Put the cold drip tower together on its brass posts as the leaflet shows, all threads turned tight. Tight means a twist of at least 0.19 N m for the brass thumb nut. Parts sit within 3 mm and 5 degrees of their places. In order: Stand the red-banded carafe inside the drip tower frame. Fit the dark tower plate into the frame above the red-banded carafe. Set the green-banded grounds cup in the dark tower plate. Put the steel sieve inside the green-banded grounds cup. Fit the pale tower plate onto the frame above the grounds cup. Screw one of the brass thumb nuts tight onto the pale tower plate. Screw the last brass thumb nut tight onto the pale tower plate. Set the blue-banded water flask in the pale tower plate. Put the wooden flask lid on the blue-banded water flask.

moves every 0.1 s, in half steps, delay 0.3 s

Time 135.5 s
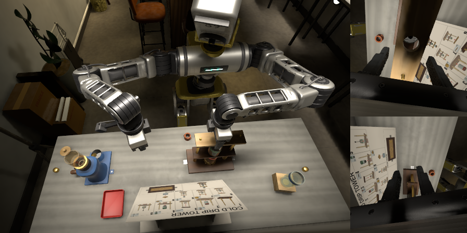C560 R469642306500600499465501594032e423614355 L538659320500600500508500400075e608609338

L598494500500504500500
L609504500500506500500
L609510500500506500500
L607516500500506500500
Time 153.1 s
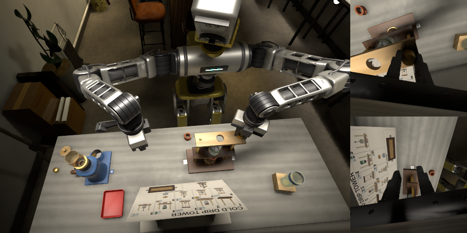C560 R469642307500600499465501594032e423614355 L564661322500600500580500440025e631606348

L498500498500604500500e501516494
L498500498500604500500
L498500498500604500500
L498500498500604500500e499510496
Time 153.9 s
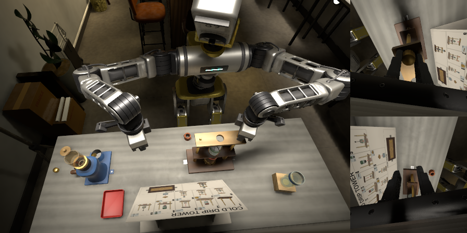C560 R469642306500600499465501594032e423614355 L564661322500600500436500423025e631613346

L498500500500604500500
L498500500500604500500e497510497
L498500500500602500500
L498500500500602500500
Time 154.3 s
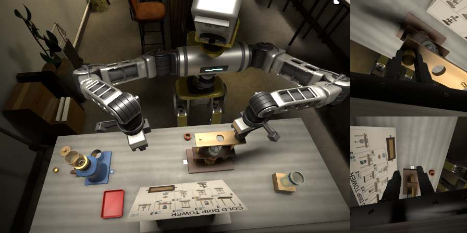C560 R469642306500600499465501594032e423614355 L564662322500600500402500481025e631617345

L498500500500602500500
L500500500500602500500
L500500500500588500500e500508498
L500500500500570498500
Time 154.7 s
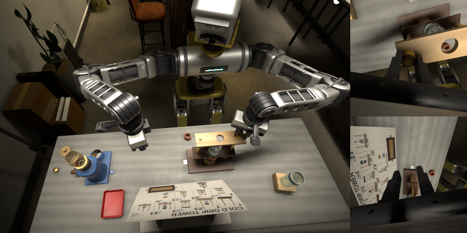C560 R469642306500600499465501594032e423614355 L563662322500600500416500554025e631620344

L500500500500542500500
L500500498500516500500
hold
hold
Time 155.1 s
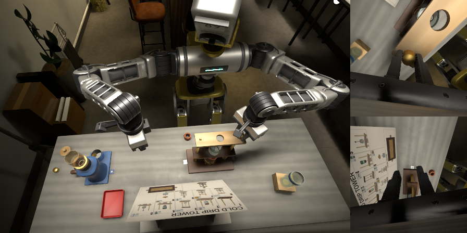C560 R469642306500600499465501594032e423614355 L563662322500600500454500589025e631622343

L500500498500500500512
hold
L500500500
hold
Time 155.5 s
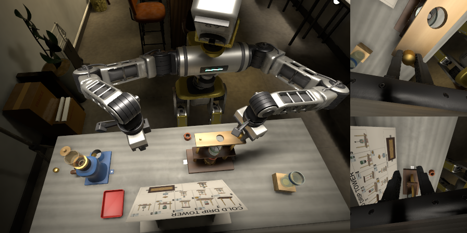C560 R469642306500600499465501594032e423614355 L563662322500600500456500590037e631622343

L500500502500498500500
L500500500500478500500
L500498500500454500500
L500498500500428500500
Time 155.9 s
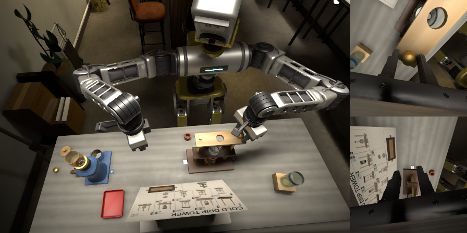C560 R469642306500600499465501594032e423614355 L563662322500600500455500589037e631622343

L500500500500410500500e501484504
L500500500500400500500
L500500500500398500500
L500500500500398500500
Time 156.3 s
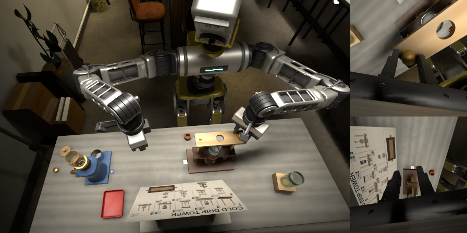C560 R469642306500600499465501594032e423614355 L563661322500600500418500557037e631620344

L500500500500398500500
L500500500500398500500e503484505
L500500500500398500500
L500500500500398500500
